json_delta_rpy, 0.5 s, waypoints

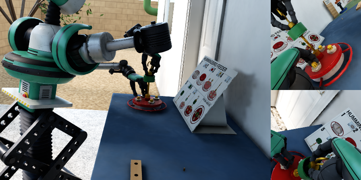R 460 -215 185, 3 0 -100, 97 -22 3, 14, tips 15 31 123, 24 58 124, 5 62 125, -10 43 56, -22 42 50. L 485 -142 40, -7 -49 -87, 14 85 -50, 58, tips 15 -14 124, 24 -87 126, 6 -87 125, -10 -43 56, -22 -42 51. Base. Camera -546 -1076 463, 70 66 -27, 70 -71 7

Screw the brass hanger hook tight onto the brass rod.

{"right": {"position": {"x": 0.9, "y": -1.2, "z": -1.3}, "rotation": {"roll": 0.0, "pitch": 0.1, "yaw": -1.4}, "grip": 0.00, "thumb": {"thumb_x": 8.5, "thumb_y": 31.9, "thumb_z": -14.1}, "index": {"index_x": -2.6, "index_y": -12.6, "index_z": -5.1}, "middle": {"middle_x": -0.1, "middle_y": -18.1, "middle_z": -8.8}, "ring": {"ring_x": -0.2, "ring_y": 0.2, "ring_z": -0.2}, "little": {"little_x": 0.4, "little_y": 0.0, "little_z": 0.0}}, "left": {"position": {"x": -0.1, "y": -0.1, "z": -5.7}, "rotation": {"roll": -0.1, "pitch": 0.3, "yaw": 0.0}, "grip": 0.45, "thumb": {"thumb_x": 2.9, "thumb_y": -12.0, "thumb_z": -1.0}, "index": {"index_x": -2.4, "index_y": 9.5, "index_z": 0.0}, "middle": {"middle_x": 1.1, "middle_y": 9.4, "middle_z": -1.1}, "ring": {"ring_x": -0.2, "ring_y": -0.3, "ring_z": -0.2}, "little": {"little_x": 0.4, "little_y": 0.0, "little_z": 0.0}}}
